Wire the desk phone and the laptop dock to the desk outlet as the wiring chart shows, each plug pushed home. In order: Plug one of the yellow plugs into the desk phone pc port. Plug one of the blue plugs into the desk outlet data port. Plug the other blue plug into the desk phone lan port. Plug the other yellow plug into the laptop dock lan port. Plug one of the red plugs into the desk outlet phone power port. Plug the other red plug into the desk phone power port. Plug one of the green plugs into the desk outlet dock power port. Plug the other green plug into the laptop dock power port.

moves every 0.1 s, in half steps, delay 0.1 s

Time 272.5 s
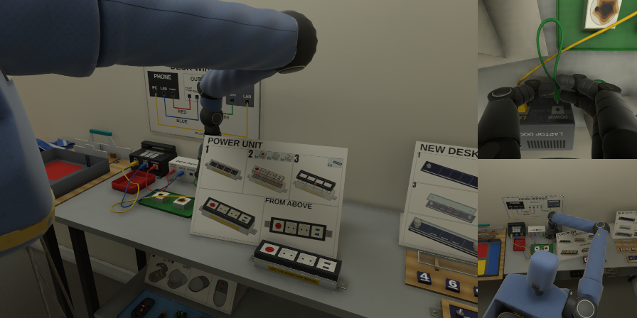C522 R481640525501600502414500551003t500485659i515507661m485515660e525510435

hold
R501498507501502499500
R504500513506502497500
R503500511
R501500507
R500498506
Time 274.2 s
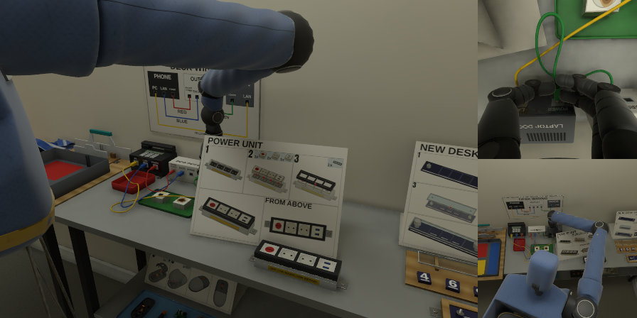C522 R483639529503600504415501553002t500486659i515506660m485514660e524510437

hold
hold
R499498504
R500498506
R501498510
R504498513
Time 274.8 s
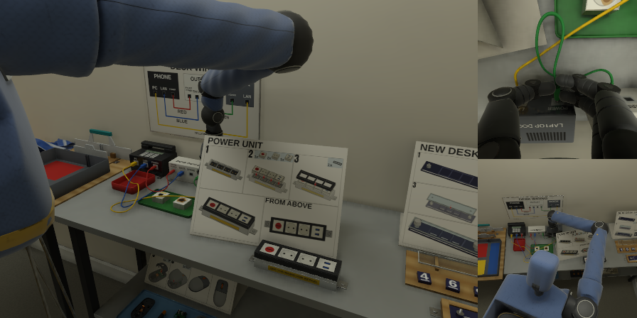C522 R483639530503600504415501553002t500486659i515506660m485514660e523510437

R506498517
R506496520e487496513
R504496516
Rt500505497i500495497m500497499
hold
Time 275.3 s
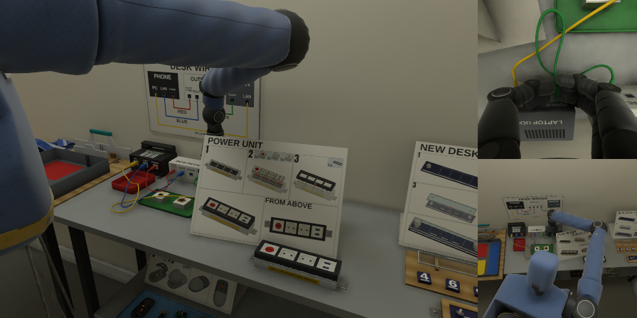C522 R484639532503600504415501552003t500485659i515507661m485513660e522509438

Rt500506496i500494496m500497498
hold
R503496506499504501500t500507496i500493496m500496498
R499496501497504503500t500506497i500495497m500497498
R499496501t500502499i500498499m500499499
R499496501497502500500t500499500i500501500m500501500
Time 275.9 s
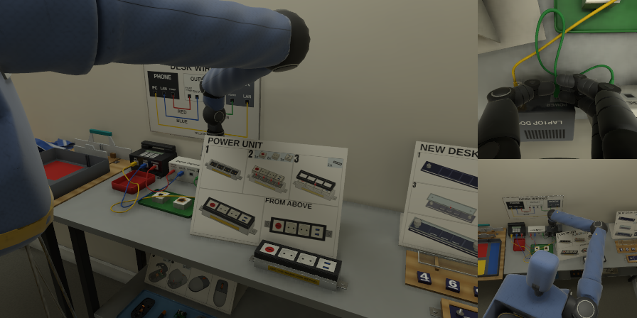C522 R483639531502600503415500552003t500485659i515507661m485513660e522510438

Rt500497500i500502500m500503500
Rt500496500i500504500m500504500
Rt500496500i500505500m500505500
Rt500499500
Ri500502500m500505501
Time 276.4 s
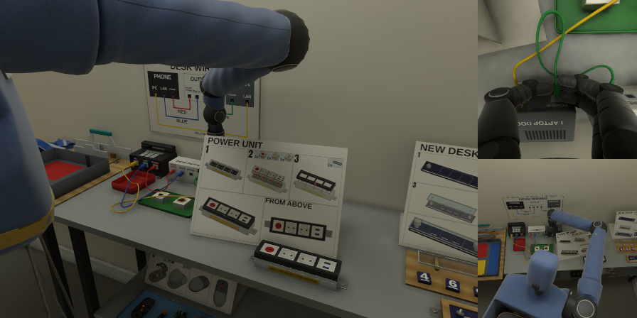C522 R484639531502600502415501553009t500481659i515511661m485515659e522510439

Rm500505501
Rm500505501
R497496503m500505501
R493496496
R490496490t500506500i500494499m500499502
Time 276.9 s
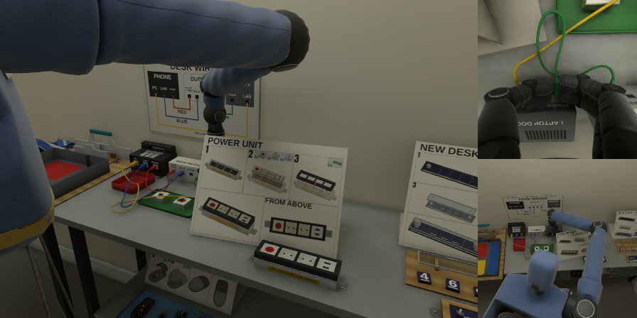C522 R484639531502600502415501553012t500481659i515513661m485518659e522510439

Rm500496501
R497498497t500506499m500495500
Rt500505499m500494499
Rt500499500i500496500m500494500
Ri500495500m500498500
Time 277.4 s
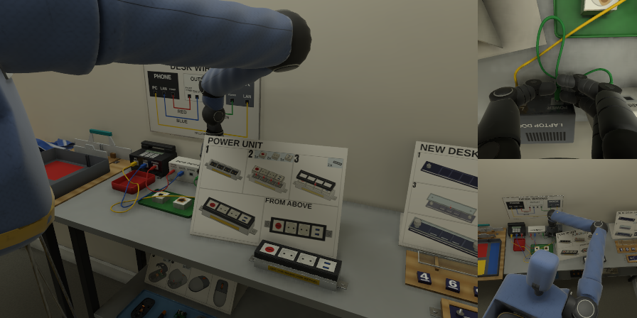C522 R483639530502600502415501553002t500487659i515508661m485514660e522510438

Rt500505496i500495497m500496497
R499498499t500511494i500493495m500493496
Rm500493496
Rt500511494i500493495m500492496
Rt500511493m500491495
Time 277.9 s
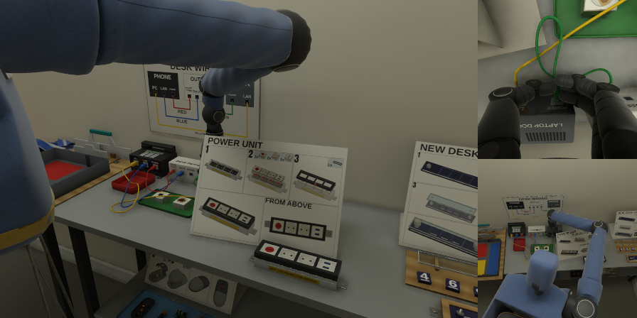C522 R483639530502600502415501553000t500487659i515505660m485514661e523510438

R499498501t500512493i500492495
R500498503m500490495
R501498507i500491494
R503498511t500513492m500489494
R506498514
R509498517t500514491i500490493m500489494
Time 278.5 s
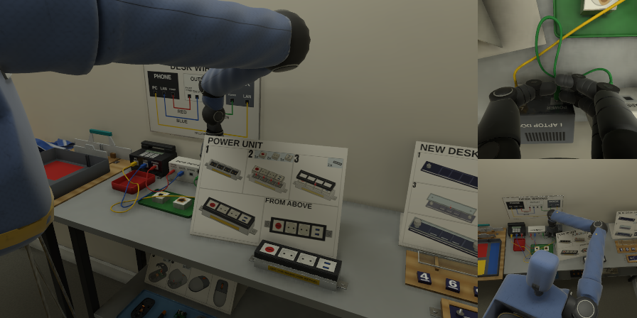C522 R483639530502600502415501553000t500487660i515505660m485513660e522510438

R509496517
R509496517
Rt500515490i500489493m500488494
hold
hold
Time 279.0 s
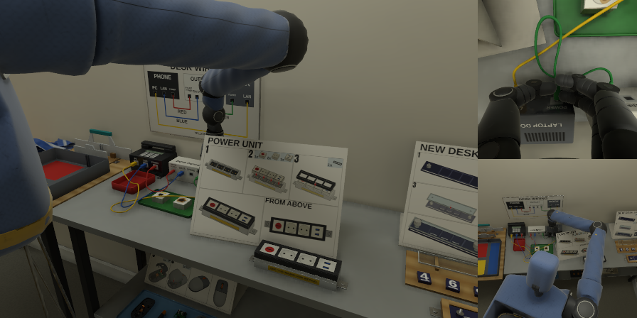C522 R483639530502600502415501553000t500487660i515505660m485513660e521510439

R504496510
R501496504
R501496501
R500496500
hold
hold
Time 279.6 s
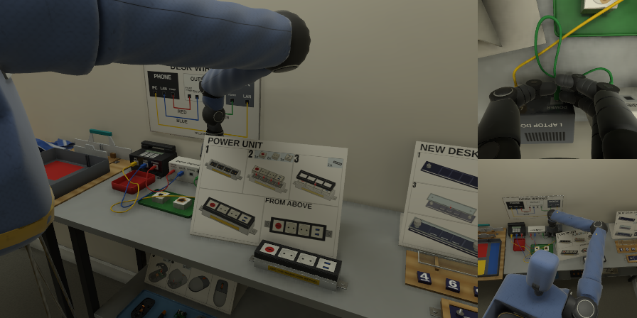C522 R483639530502600502415501553000t500487660i515505660m485513660e522510438

R500494500
R501494499
R503494500
R503496503
R503496506
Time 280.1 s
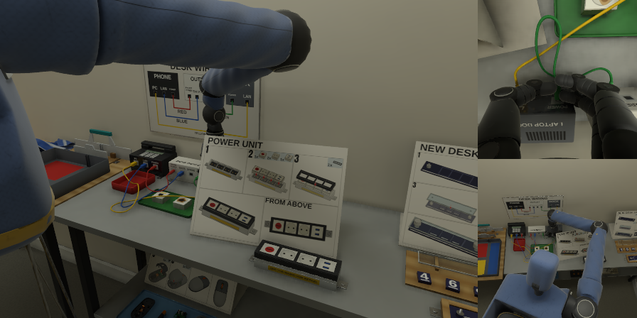C522 R483639530502600502415500553000t500488660i515505660m485514661e523510438

R504496507
hold
hold
hold
R501496501
R500496500
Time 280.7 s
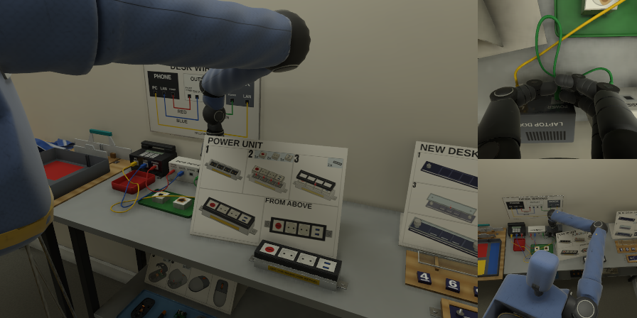C522 R483639530502600502415501553000t500488660i515505660m485514661e522510438

R499496496
R497496494
hold
hold
hold
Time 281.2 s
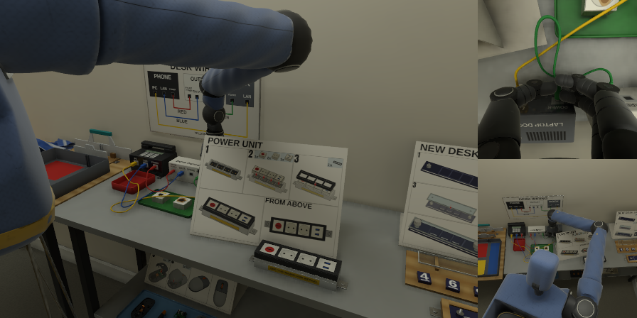C522 R483639530502600502415500553000t500488660i515505660m485514661e523510437

hold
hold
hold
hold
R500498497
R501498499
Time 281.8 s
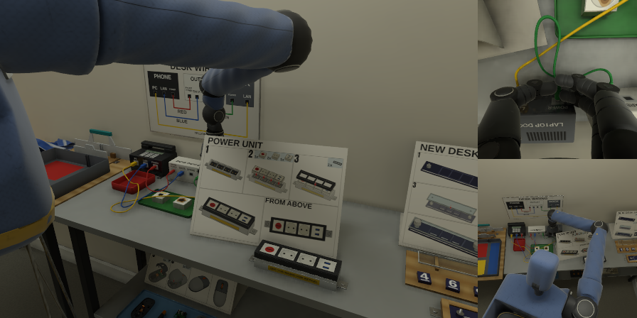C522 R483639529502600502415500553000t500488659i515505660m485514662e523510437

R501498501
R503498503
R504500504
R503500506
R504498504
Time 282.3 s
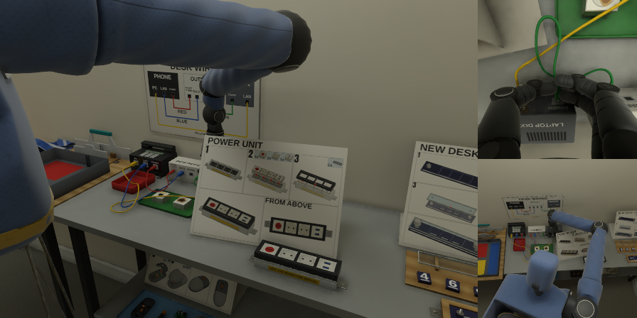C522 R483639530502600502415500553000t500488659i515505660m485514661e523510437

hold
R504496504
R503496506
hold
R501498507
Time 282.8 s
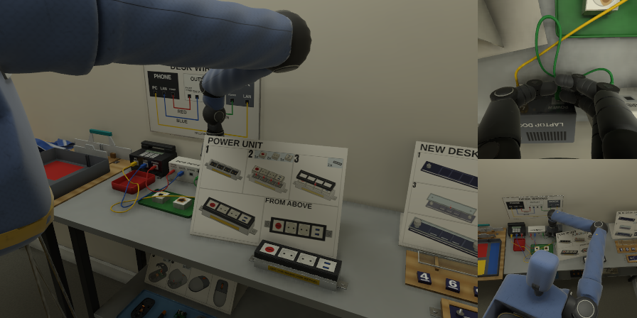C522 R483639530502600502415501553000t500488659i515505660m485514661e523510438

hold
R503496506
R504496504
hold
hold
R501498501
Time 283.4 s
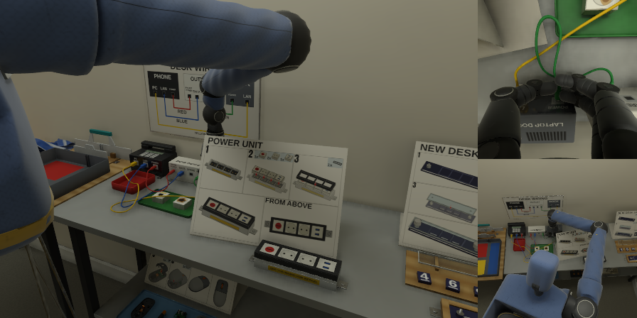C522 R483639530502600502415501553000t500488660i515505660m485514661e523510438

R499498499500500500500
R500498497500494500500
R503498497500490500500e501492499
R503496500
R503496503500498500500
R503496506496500501500
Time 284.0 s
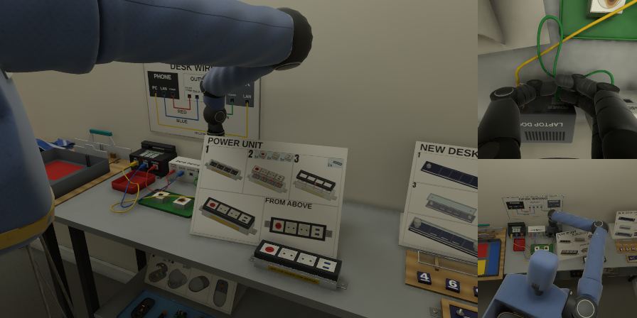C522 R483639530502600502413500548000t500488660i515505660m485514661e523509438

R504496507494500503500
R503498508504500499500
R504500510511502494500
R506498508507502496500
R506496511497502500500
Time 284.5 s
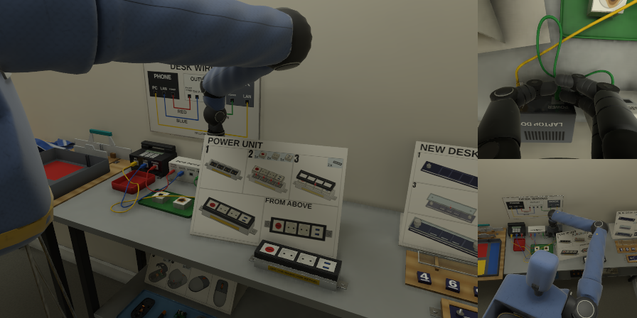C522 R484639530502600504412500548000t500488660i515505660m485514661e523509437

hold
hold
R506496508500500500500
hold
hold
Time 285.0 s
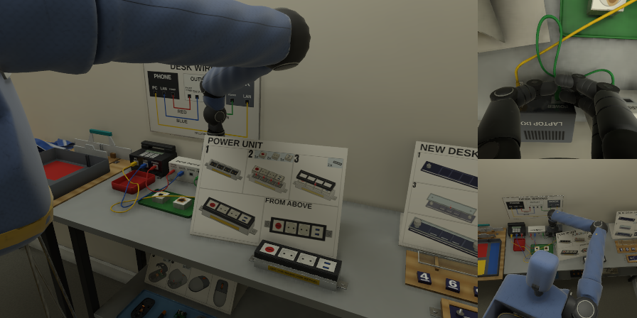C522 R484639530502600502412501548000t500488660i515505660m485514661e522509438

R504494510499502501500
R506494511496502501500
R504498510501502499500
R504498510508502494500
R506498511506500497500
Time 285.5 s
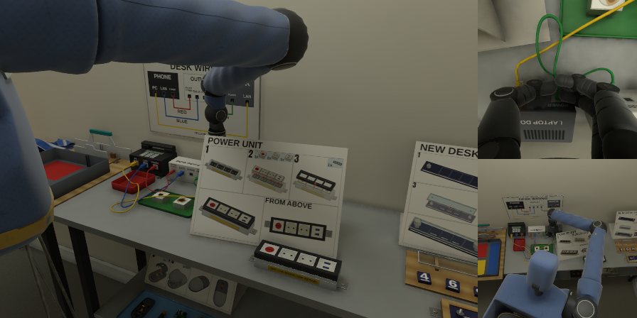C522 R484639531501600501412500548000t500488660i515505660m485514661e522509439

R507496513499500501500
hold
hold
hold
R504496507
